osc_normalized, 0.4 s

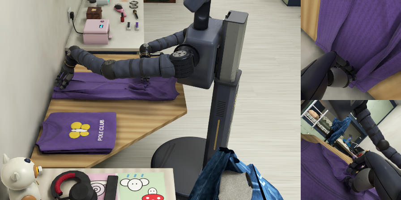R 337 -40 763, -16 63 -76, -35 68 64, 12, tips 15 35 124, 21 61 126, 4 61 125, -13 63 123, -29 64 110. L 737 205 756, 25 68 -69, -33 73 60, 0, tips 15 -41 125, 22 -54 127, 4 -53 125, -13 -50 122, -29 -52 110. Base. Camera -302 1616 1859, 28 -77 -57, -93 -36 2

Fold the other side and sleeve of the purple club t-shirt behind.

[0.009, -0.019, 0.000, 0.000, 0.000, 0.000, 0.36, -0.001, -0.004, -0.002, 0.000, 0.006, -0.004, 0.001, 0.025, -0.001, 0.002, -0.003, -0.006, 0.004, 0.017, -0.005, 0.005, -0.022, 0.022, -0.214, -0.052, 0.022, 0.30, -0.013, 0.208, 0.048, 0.001, -0.149, 0.016, -0.001, -0.100, 0.009, 0.006, -0.091, -0.006, 0.006, -0.072, -0.003, 0.000, 0.000, 0.000]
